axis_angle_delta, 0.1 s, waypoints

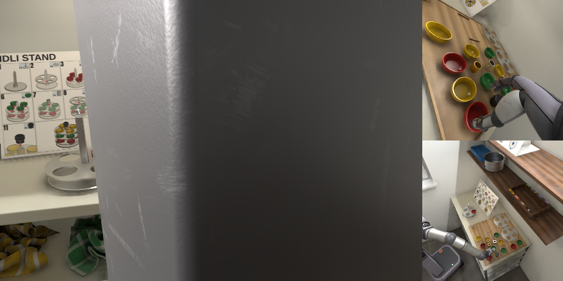R 350 -597 82, 0 1 -100, 100 3 0, 69, tips 12 -2 104, 20 81 105, 5 80 106, -8 34 55. Base. Camera -207 143 384, 79 -50 -35, -54 -84 0

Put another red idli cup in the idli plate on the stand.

position: -1.2 -1.9 -0.9; rotation: -0.18 0.07 -0.98 1.6; gripper: 7.0; thumb: 0.0 -0.1 0.0; index: 0.0 0.0 0.0; middle: 0.0 0.0 0.0; ring: 0.0 0.0 -0.1
base: 0.0 0.0 0.0
